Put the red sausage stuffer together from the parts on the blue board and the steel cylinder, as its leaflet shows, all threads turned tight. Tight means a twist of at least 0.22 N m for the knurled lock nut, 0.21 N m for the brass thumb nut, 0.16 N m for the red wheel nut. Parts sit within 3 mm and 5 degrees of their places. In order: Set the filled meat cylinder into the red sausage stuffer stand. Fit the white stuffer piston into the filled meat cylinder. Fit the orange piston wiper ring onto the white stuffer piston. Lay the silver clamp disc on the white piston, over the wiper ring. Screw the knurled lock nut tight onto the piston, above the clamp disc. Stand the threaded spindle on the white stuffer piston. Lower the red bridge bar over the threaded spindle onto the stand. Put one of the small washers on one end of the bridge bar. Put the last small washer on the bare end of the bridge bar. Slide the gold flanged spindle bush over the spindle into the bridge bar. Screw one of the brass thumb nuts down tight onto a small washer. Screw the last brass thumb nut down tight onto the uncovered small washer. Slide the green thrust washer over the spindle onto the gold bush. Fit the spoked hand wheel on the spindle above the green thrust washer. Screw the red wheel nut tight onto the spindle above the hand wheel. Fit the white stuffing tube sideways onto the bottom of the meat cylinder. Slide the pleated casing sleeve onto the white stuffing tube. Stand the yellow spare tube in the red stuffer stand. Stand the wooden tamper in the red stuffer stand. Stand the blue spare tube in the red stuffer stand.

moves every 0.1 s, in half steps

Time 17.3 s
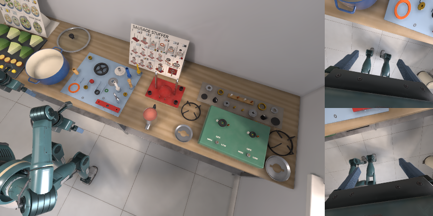C570 R386703298500600500594500467110e400652225 L304713354500600500594500466110e230668344

hold
L496518493500486500500
L492544480500464500500
L486566471500448500500
L485574467500440500500
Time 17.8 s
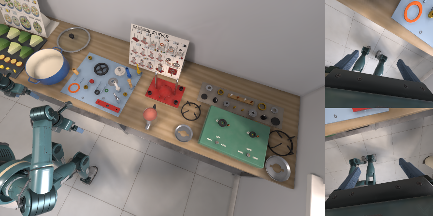C570 R386703298500600500594500467110e400652225 L302723350500600500600500494110e227670345

L484576466500438500500
L486576466500436500500e487512504
L486576466500436500500e491510503
L484576466500436500500
L484576466500438500500
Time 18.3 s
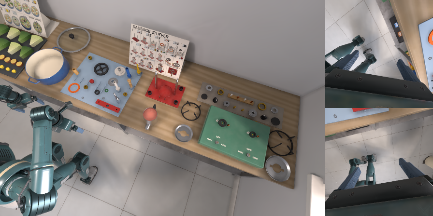C570 R386703298500600500594500467110e400653225 L298742341500600500589500545110e224674346

L485574467500438500500
L488572467500440500500
L488566470500444500500
L490546479500460500500
L495520489
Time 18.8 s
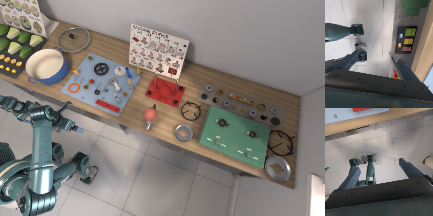C570 R386703298500600500594500467110e400653225 L294760333500600500556500583110e225680348

L499504499
hold
hold
hold
R500498500 L500498500
R500490500e500490500 L500490500e500484500
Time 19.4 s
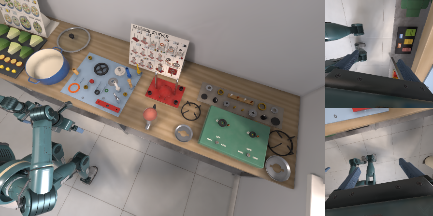C570 R386702298500600500594500467110e400653225 L294759333500600500556500583110e225680348

R500476500e500474500 L500476500e500470500
R500460500e500460500 L501460499e500458500
R500450500e499454501 L501450499e497454500
R500448500e497454500 L500446500e496450499
R500456500e500458500 L499454501e496456499
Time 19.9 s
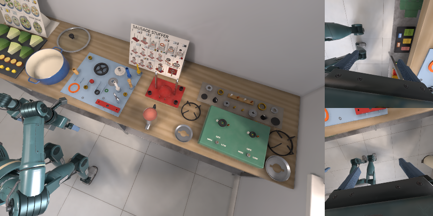C570 R386691298500600500594500467110e399643225 L294748333500600500556500583110e225670348

R500458500e500458500 L500458500e497458500
R500458500e500458500 L500460500e500458500
R500460500e500460500 L500460500e500458500
R500460500e500460500 L500460500e500460500
R500464500e500460500 L500464500e500462500
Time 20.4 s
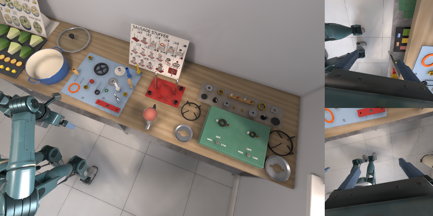C570 R386680298500600500594500467110e399632225 L294737333500600500556500583110e225658348

R500474500e503464500 L500474500e501468501
Le500484503
R500498500
hold
hold
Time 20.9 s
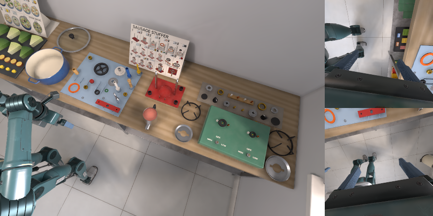C570 R386678298500600500594500467110e400627224 L294735333499600500556500583110e226655348

hold
hold
B501499500
B502496499
B504493498
B505491497
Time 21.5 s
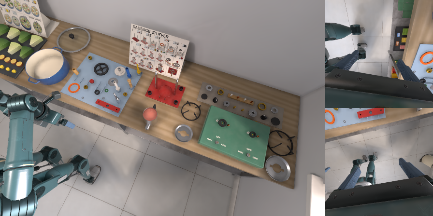C570 R388677298500600500594499467110e401627224 L296734333500600500556500583110e227655348

B507489496
B508486496
B509484495
B511482495
B512479494
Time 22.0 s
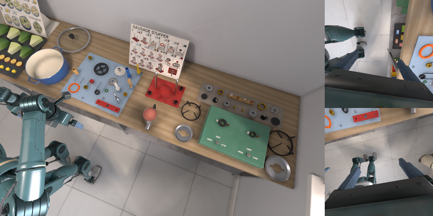C570 R397677298500600500594500465110e410627224 L306734334500600500558500582110e238655351

B513477493
B514475492
B516473492
B517471491
B518469491
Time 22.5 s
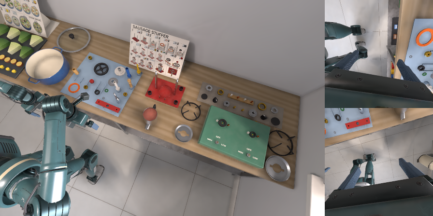C570 R414677297500600500593500463110e425627223 L325734337500600500560500580110e257655355

B519468490
B519466490
B520465489
B521463489
B522462489
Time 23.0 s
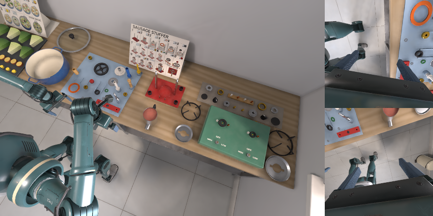C570 R440677295500600500591500459110e445627221 L352734338500600500563500577110e282655359

B522461489
B522461488
B523460487
B524459487
B524459488
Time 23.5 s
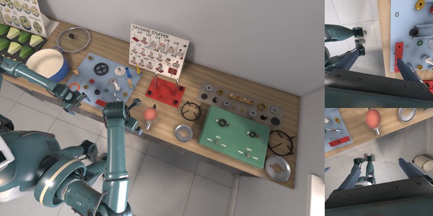C570 R466677292500600500589500455110e468627218 L380734339500600500567500574110e311655363

B524459488
B523459488
B523458487
B524459487
B524460488
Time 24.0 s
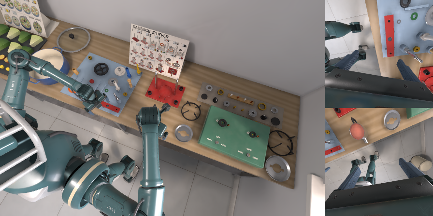C570 R491677288500600500587500451110e491627213 L407734339499600500570500572110e342655366

B523460488
B522461488
B522462489
B521462489
B520464489
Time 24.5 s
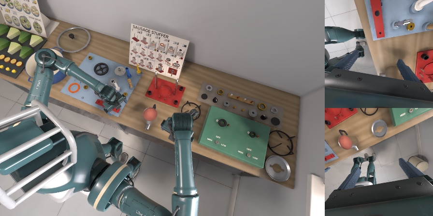C570 R519678283500600499585500447110e513627208 L437735337499600500573500568110e371655367

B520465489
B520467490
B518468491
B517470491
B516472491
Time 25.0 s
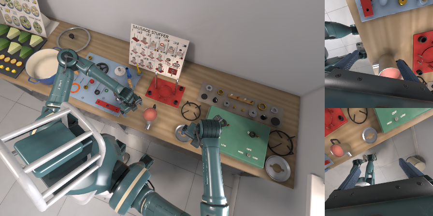C570 R539677277500600500583500444110e532627203 L460734334499600500576500566110e395655367

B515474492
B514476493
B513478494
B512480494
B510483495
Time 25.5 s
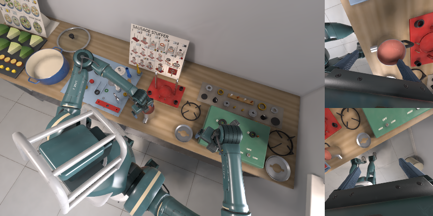C570 R553677273500600500581500442110e545627199 L475734332499600500577500564110e413655366

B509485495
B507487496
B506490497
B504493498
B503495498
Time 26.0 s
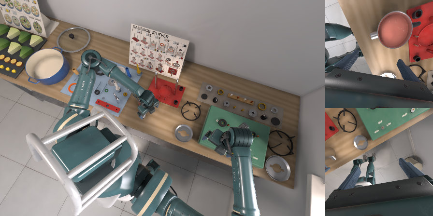C570 R560678271500600500581500441110e552627197 L483734331499600500578500563110e421655366

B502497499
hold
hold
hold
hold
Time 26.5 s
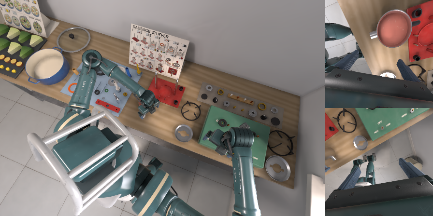C570 R561677271500600500581500441110e552627196 L484734331500600500578500563110e422655366

hold
L493500521
L482498545
L476498562
L475496566500502500500
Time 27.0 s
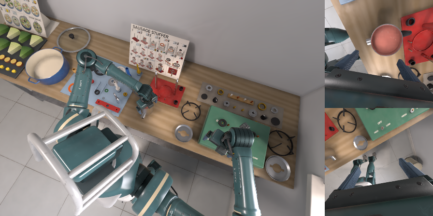C570 R561677271500600500581500441110e552627196 L480734341500600500578500562110e416655367

L476496559
L479498548
L488500528
hold
hold
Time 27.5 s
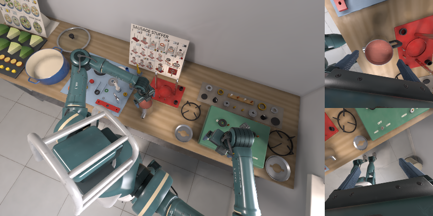C570 R561677271500600500581500441110e552627196 L477734349500600500579500562110e408657368

L501500499
L500502500
L499518504499502499500
L497538508
L497550508
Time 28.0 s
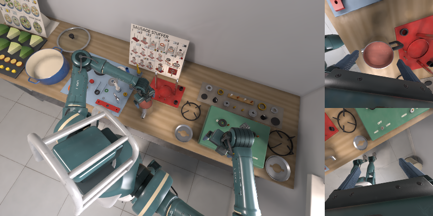C570 R561677271500600500581500441110e552627196 L476738350500600499579500561110e408659369

L499550504e511520503
L500540500e510512502
L501526499500500500500
L500514500
hold
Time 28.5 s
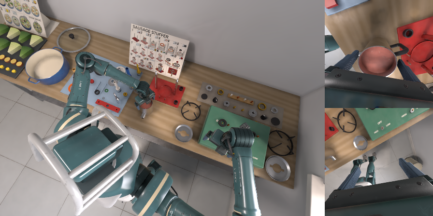C570 R561677271500600500581500441110e552627196 L476747351500600499579501561110e410662369

hold
L499500499500500500460
L500500500500500500460
L500500500500500500460
L500500500500500500460
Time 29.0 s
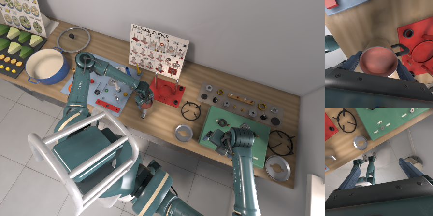C570 R561677271500600500581500441110e552627196 L476747350500600499579501561092e410663369

L501500501500500500490
L501500501500500500490
L501500501500500500490
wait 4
L501480501
L503458500
L518430499
L530408496
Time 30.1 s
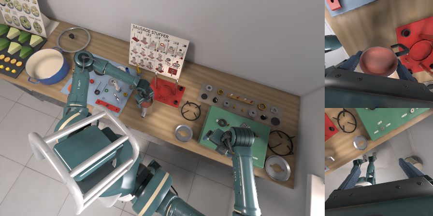C570 R561678271500600499580500441110e552627196 L476742351499600499579501561092e409660369

L544400497
L550408497
L554414498e538460485
L555416497e539460482
L550424497503500497500e536466482
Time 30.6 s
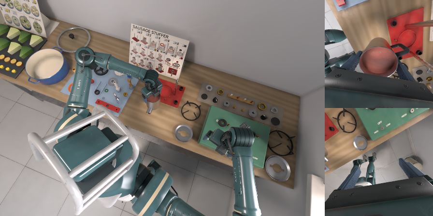C570 R561677271500600499581499441110e552627196 L490718350499600499579501561092e418650365

L540436495e530474485
L523460498e516484490
Le504494496
hold
hold
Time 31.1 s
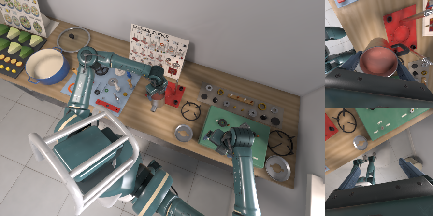C570 R561678271500600499581500441110e552627196 L495710350500600500579500561092e422647363

L510518521499498499500
L520544544
L526558564500498497500
L531552576
L534536584500500497500e531532501
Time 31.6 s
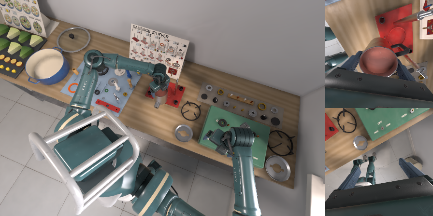C570 R561678271500600499581500441110e552627196 L500721360501600500578499562092e426655365

L538520591e540528495
L539514593e547530491
L535516583e553534488
L523526556e541532491
L511530528e523524495
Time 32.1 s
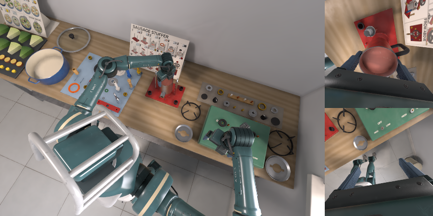C570 R561678271500600499581499441110e552627196 L509730384502600500578499562092e437664363

L503518509e510512499
L501500501e504498499
hold
hold
hold
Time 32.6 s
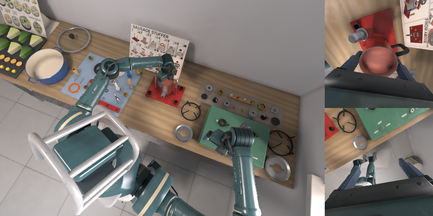C570 R561678271500600499580500441110e552627196 L510734385502600500579499562092e438666362

hold
L500490497
hold
L499490499
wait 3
L500504497
L499516496
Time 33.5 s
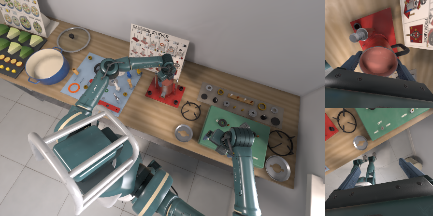C570 R561678271500600499581500441110e552627196 L510734385502600500579498562092e438666362

L499520496
L499514499
L499510499
L499508499
L499504501
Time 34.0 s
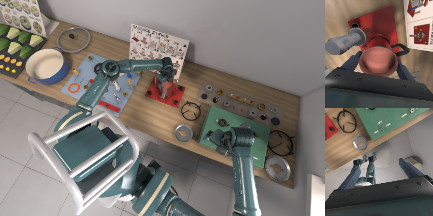C570 R561678271500600499581500441110e552627196 L510740385502600500579499562092e439669363

L499500501
L497496503
L497496503
L499496501
L500498497
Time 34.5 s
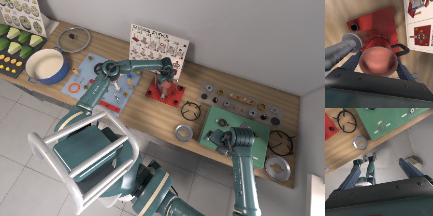C570 R561678271500600499581500441110e552627196 L509742385502600500579499562092e439670363

L501496496
hold
hold
L500494497
L500496497
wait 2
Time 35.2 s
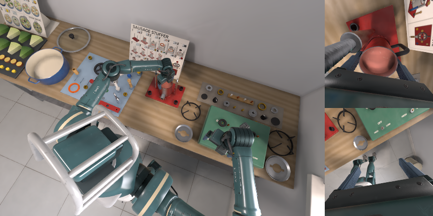C570 R561678271500600499581500441110e552627196 L509742385502600500579498562092e439670363

L500494497
L500498497500500500514
hold
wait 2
L501500499
L500502500
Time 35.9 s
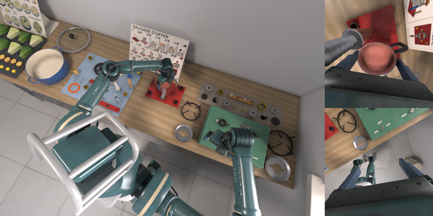C570 R561677271500600500580500441110e552627196 L510742385502600500579498562106e439670363

L497500500
L497482500
L500458500
L500432500
L500414500
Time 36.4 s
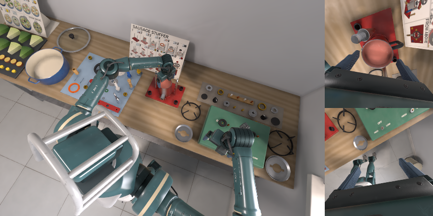C570 R561678271500600500581500441110e552627196 L509731385502600500579498562106e438666363

L500402500
L500398500
L499404499
L499420499
L500452500
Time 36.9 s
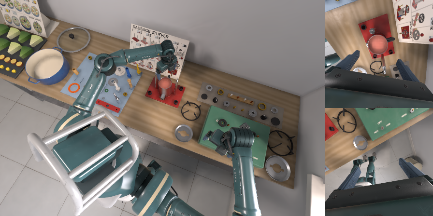C570 R561677271500600500581500441110e552627196 L509707385502600500579498562106e437655361

hold
hold
hold
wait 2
L500502503
hold
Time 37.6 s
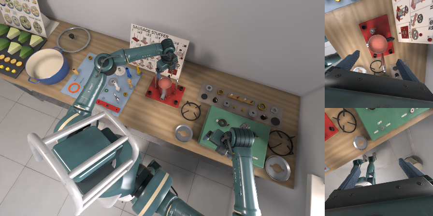C570 R561677271500600500581500441110e552627196 L509707385502600500579498562106e438654360

hold
hold
L470512515
L437524530e439502526
L414534544e420504530
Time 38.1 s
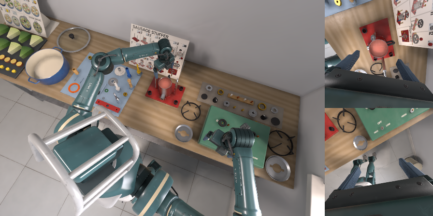C570 R561678271500600500581500441110e552627196 L503710388502600500579499562106e431654363

L410534545499500501460e420508524
L409536546499500501460e423514521
L409536546499500501460
L407536548500500500460
L409536546500500500460
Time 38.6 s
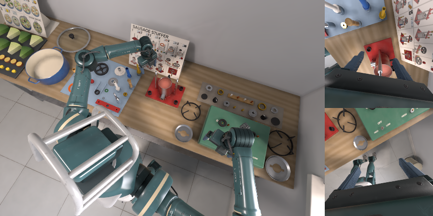C570 R561677271500600500581500441110e552627196 L479719400501600500579499562077e411658368

L407536545501500501461
L407536545
L409536546
L409536546499500501500
L409536546e453516495
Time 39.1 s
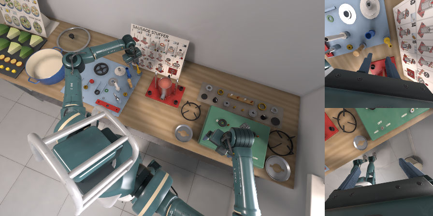C570 R561677271500600500581500441110e552627196 L457728411501600500579499562038e394664369

L410538545e458514494
L410540545e459518492
L410544545e468524495
L413550545e476524495
L420558541e486524497
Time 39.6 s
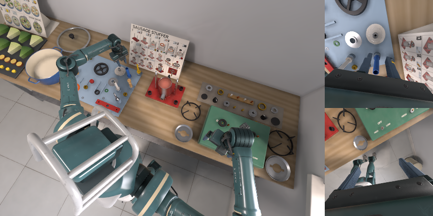C570 R561678271500600500581500441110e552627196 L430740424500600499579500562038e385669367

L440562530e494528500
L464560518
L484540510
hold
L500500500
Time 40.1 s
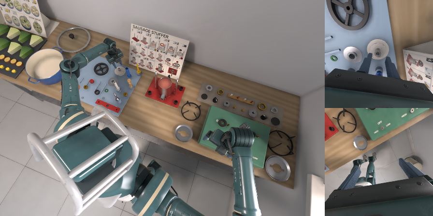C570 R561677271500600500581500441110e552627196 L421752429500600500579500562038e385675367

hold
hold
hold
L500516497501500501500
L497534494
